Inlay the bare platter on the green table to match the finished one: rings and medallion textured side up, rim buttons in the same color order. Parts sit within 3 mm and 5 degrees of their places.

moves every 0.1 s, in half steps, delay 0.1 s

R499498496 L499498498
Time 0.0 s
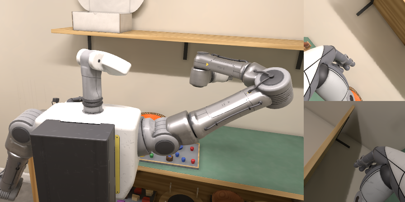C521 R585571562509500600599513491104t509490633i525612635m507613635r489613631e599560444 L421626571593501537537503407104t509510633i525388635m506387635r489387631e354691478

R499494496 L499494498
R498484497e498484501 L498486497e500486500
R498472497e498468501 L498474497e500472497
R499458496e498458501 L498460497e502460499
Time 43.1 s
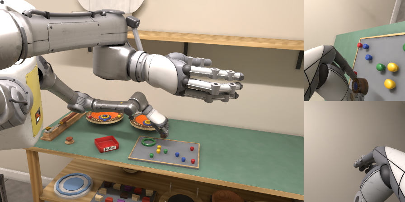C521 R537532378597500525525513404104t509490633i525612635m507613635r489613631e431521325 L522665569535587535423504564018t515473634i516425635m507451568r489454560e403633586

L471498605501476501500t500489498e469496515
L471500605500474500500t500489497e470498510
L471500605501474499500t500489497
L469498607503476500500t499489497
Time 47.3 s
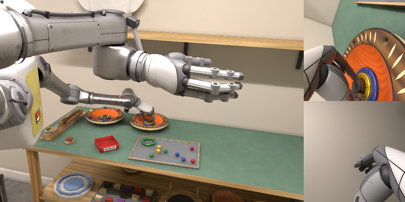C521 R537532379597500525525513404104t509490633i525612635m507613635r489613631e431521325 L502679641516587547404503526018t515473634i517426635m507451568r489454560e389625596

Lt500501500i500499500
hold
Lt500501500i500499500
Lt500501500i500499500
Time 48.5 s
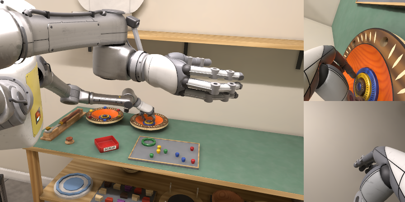C521 R537532379597500525525513404104t509490633i525612635m507613635r489613631e431521325 L502679641516587547404504526026t514479634i516420636m507452577r489456568e389625596

Lm500500502r500500502
L499488499t500502500i500498500m500500501
L499468499
L503452486t501496500i500505500
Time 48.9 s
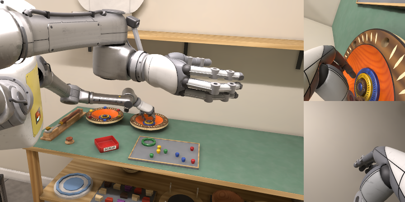C521 R537532379597500525525513404104t509490633i525612635m507613635r489613631e431521325 L502678641516587547404504526028t514480634i516419636m507453580r489456571e389625596

L512448464500504500500t500497500i500504500
L524456437500508500500t501492499i501508499m500500498r500500498
L535468415500512500500t500498500i500502500m500500501r500501500
L541482400500514500500i500502500m500500501r500500501
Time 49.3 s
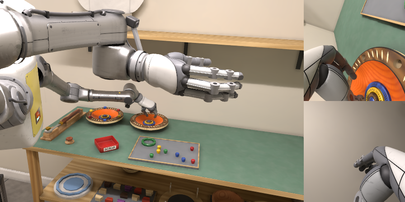C521 R536532379597500525525513404104t509490633i525612635m507613635r489613631e431521325 L506669631518587546405504530019t514475634i517425635m507453579r489456570e388623598

L541490397501518499500t500497500i500505499m499500500r501500500
L542496396501520499500t500501500i499500500m499500500r500500501e532522475
L541496397500522500500t500499500e536518477
L539500396500522500500t500501500m500500501
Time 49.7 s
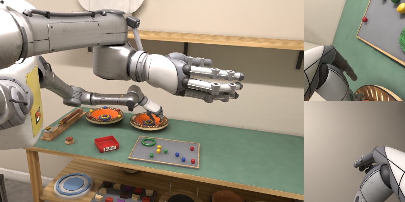C521 R537532378597500525525513404104t509490633i525612635m507613635r489613631e431521325 L516667610524586545409504542018t515474634i516426635m506453580r489457571e394627594

L541498397499522499500i500499500
L541498397499524499500
L541498397500524500500
L539498399500522500500
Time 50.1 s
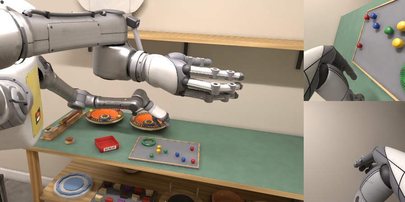C521 R537532378597500525525513404104t509490633i525612635m507613635r489613631e431521325 L525667588532586540418504557019t514474634i516425636m506453580r489457572e401630589

L541498397500522500500
L541498397499522499500
L542498399499520499500
L541500400499518499500
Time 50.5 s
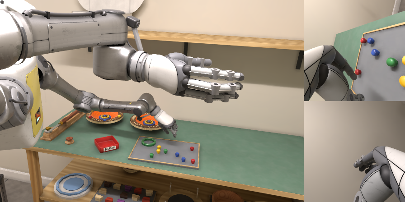C521 R537532378597500525525513404104t509490633i525612635m507613635r489613631e431521325 L534667566537586535428503569019t514474634i516425636m506453580r489457572e412631583

L539502402501516499500
L537504407501512499500
L533506415
L527512429499502499500
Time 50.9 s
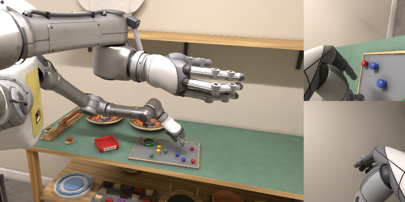C521 R537532378597500525525513404104t509490633i525612635m507613635r489613631e431521325 L543668546541585532435503576019t514474634i516425636m506453580r489457572e423632574

L522520443
L515524462
L505528480
L500524494
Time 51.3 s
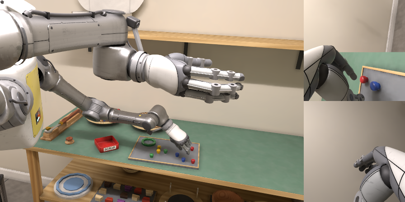C521 R537532378597500525525513404104t509490633i525612635m507613635r489613631e431521325 L548673535541586531435504576019t514474634i516425636m506453580r489457572e429634565

hold
hold
L496498501
hold
hold
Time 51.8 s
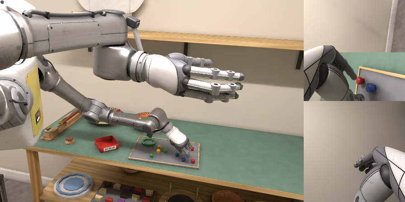C521 R537532378597500525525513404104t509490633i525612635m507613635r489613631e431521325 L548675534542585531435504576019t514474634i516425636m506453580r489457572e429636564

hold
L497498506
hold
hold
hold
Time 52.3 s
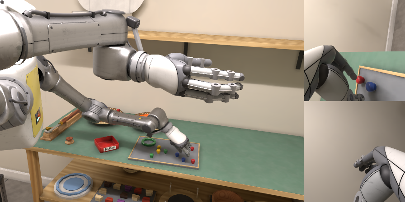C521 R537532378597500525525513404104t509490633i525612635m507613635r489613631e431521325 L548675535542585531435504576019t514474634i516425636m506453580r489457572e429635564

L497510500
L497522500
L496526501
L497524503
L497522503
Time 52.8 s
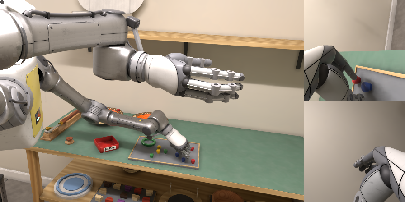C521 R537532378597500525525513404104t509490633i525612635m507613635r489613631e431521325 L548679535542585531435504576019t514474634i516425636m506453580r489457572e428636563

L497518500
hold
hold
hold
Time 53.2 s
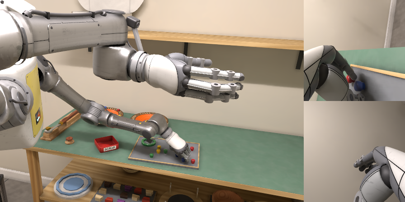C521 R537532378597500525525513404104t509490633i525612635m507613635r489613631e431521325 L548683535541586531435504576019t514474634i516425636m506453580r489457572e428637562

Lt501497500i500504500
Lt501496500i500505500
Lt501496500i500505500
Lt501497501i500506500
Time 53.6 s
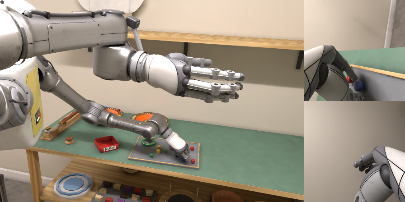C521 R537532378597500525525513404104t509490633i525612635m507613635r489613631e431521325 L548683535542585531435504576014t515471634i517428636m506453580r489457572e428637562

Lt500497501i500506500
Lt500496500i500506500
Lt501494500i500506500
Lt500497499i500503499
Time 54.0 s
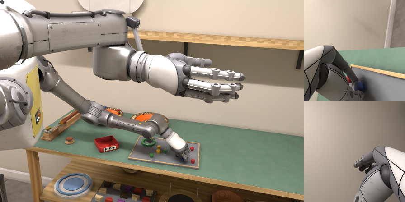C521 R537532378597500525525513404104t509490633i525612635m507613635r489613631e431521325 L548683535542585531435504576008t515468635i517434636m506453580r489457572e428637562

Lt500493498i501507497m500500499r500500498
Lt501489497i502511496m500500496r500500497
Lt501487496i502512496r500500497
Lt501487496m500500497r500500497
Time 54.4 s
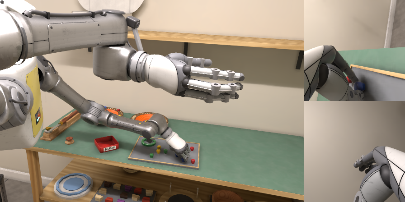C521 R537532378597500525525513404104t509490633i525612635m507613635r489613631e431521325 L548683535542585531435504576007t516467634i517435635m506453578r489457569e428637562

Lt501487496m500500497r500500497
Lt501488497m500500497r500500497
Lt501488497m500500497r500500497
L499488501t501488497m500500497r500499497
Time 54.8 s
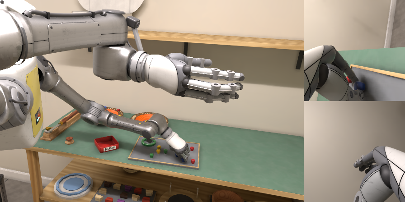C521 R537532378597500525525513404104t509490633i525612635m507613635r489613631e431521325 L548683535542585531435504576007t516467634i517435635m507453574r489457566e428637562

L499470501t501488497m500500497r500499497
L493448507500498500500t501488497m500500497r500499497
L486432517500496500500t501488497m500500497r500499498
L471430539500492500500t501488497m500500497
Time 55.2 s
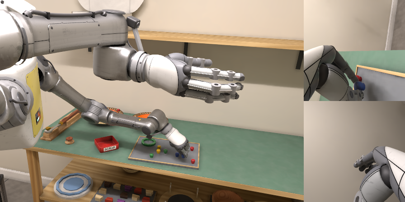C521 R537532378597500525525513404104t509490633i525612635m507613635r489613631e431521325 L547676535541585532434504575007t516467634i517435635m507452571r489455562e428636563

L454442562499488501500t501488497m500499498r500498499e465494542
L441460582500486503500t501488497m500499498e450500546
L435476590501482501500t501488497
L434488592501480501500t501488497
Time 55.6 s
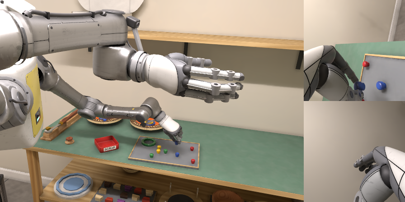C521 R537532378597500525525513404104t509490633i525612635m507613635r489613631e431521325 L537665549538586535428503570007t516467634i517435635m507451568r489453561e421635572

L434494592501478501500t501488497
L432498593501476501500t501488497
L432500593501476501500t501488497
L434500592501476501500t501488497
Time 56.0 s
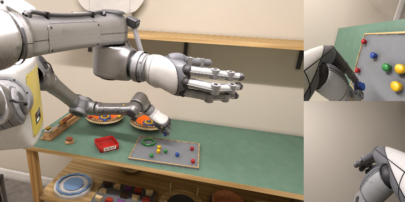C521 R537532378597500525525513404104t509490633i525612635m507613635r489613631e431521325 L523664568532586541418503557007t516467634i517435635m507451567r489453560e406636581

L435500590501474501500t501488497
L434500592501474501500t501488497
L434500592503476500500t501488497
L435498590503476500500t501488497
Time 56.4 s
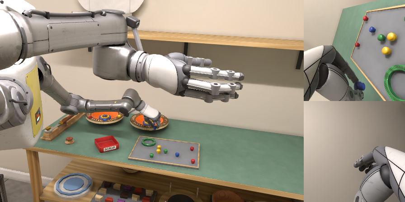C521 R537532378597500525525513404104t509490633i525612635m507613635r489613631e431521325 L509664588523586546409502542007t516467634i517435635m507451567r489453560e392636586

L435498590501478501500t501488497
L434500592501480501500t501488497
L432500590501480501500t501488497
L435500587501482501500t501488497
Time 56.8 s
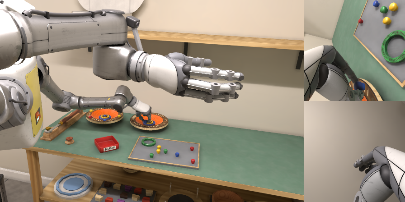C521 R537532378597500525525513404104t509490633i525612635m507613635r489613631e431521325 L496664607516585550404502527007t516467634i517435635m507451567r489453560e379634590

L438502584501486501500t501488497
L442504577503490500500t501488497
L446506570503494500500t501488497
L454512559t501488497e466486506
